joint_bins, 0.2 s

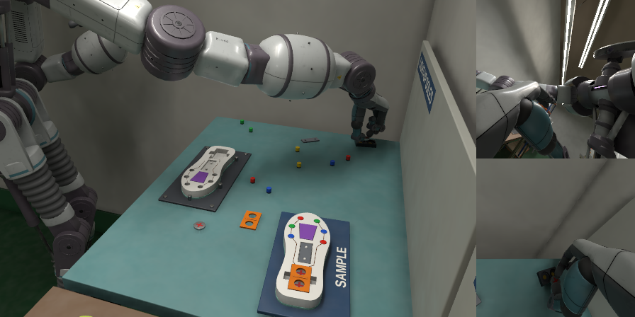R joints 65 20 -54 38 63 -43 -18, 942 -228 30, 4 -1 -100, 91 41 3, 7, tips 24 38 133, 27 75 136, 8 55 79. L joints -8 13 -6 133 127 -93 0, 164 39 345, -87 -49 1, -40 72 -57, 119, tips 21 13 152, 30 -130 154, 6 -130 154. Torso joints 568. Base. Camera 395 -1182 525, 16 86 -48, 99 -17 1

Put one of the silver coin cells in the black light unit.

130 121 129 117 129 131 123 0 128 128 128 128 128 128 128 128 128 128 128 128 128 128 128 128 255 128 128 128 128 128 128 128 128 128 128 128 128 128
